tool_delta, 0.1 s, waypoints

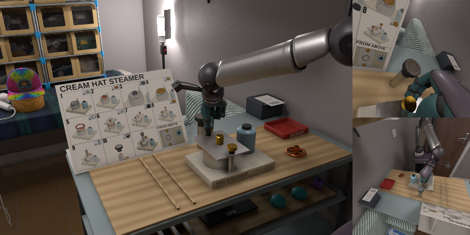R 94 459 955, 0 100 -1, 16 1 99, 21, tips 16 28 124, 24 64 125, 6 65 125, -9 41 58, -21 40 52. Base. Camera 586, -1 40 92, 100 2 0

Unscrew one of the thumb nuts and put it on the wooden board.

R500501500499500439486t500517495i499493498m500494498r500500500l500500500 B501500500
